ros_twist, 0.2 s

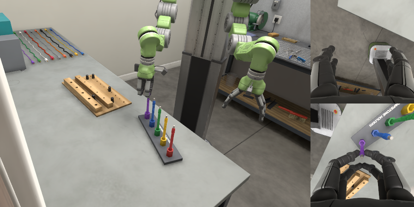R 554 -35 149, 0 0 -100, 95 32 0, 7, tips 19 -12 146, 18 12 146, -18 5 144, -18 -6 144. L 452 377 178, 0 0 -100, 0 -100 0, 126, tips 18 74 147, 18 -74 147, -18 -74 147, -18 74 147. Base. Camera 1311 424 670, -74 -39 -54, -51 86 8

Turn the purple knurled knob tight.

right_twist: {linear: {x: -0.023, y: -0.004, z: 0.000}, angular: {x: 0.00, y: 0.00, z: -1.34}}
right_gripper: {position: 0.000}
right_thumb: {thumb_x: 0.000, thumb_y: -0.038, thumb_z: 0.015}
right_index: {index_x: 0.000, index_y: 0.046, index_z: 0.018}
right_middle: {middle_x: 0.000, middle_y: 0.030, middle_z: 0.015}
right_ring: {ring_x: 0.000, ring_y: -0.028, ring_z: 0.012}
left_twist: {linear: {x: 0.000, y: 0.000, z: 0.000}, angular: {x: 0.00, y: 0.00, z: 0.00}}
left_gripper: {position: 0.126}
left_thumb: {thumb_x: 0.000, thumb_y: 0.000, thumb_z: 0.000}
left_index: {index_x: 0.000, index_y: 0.000, index_z: 0.000}
left_middle: {middle_x: 0.000, middle_y: 0.000, middle_z: 0.000}
left_ring: {ring_x: 0.000, ring_y: 0.000, ring_z: 0.000}
cmd_vel: {linear: {x: 0.000, y: 0.000}, angular: {z: 0.00}}
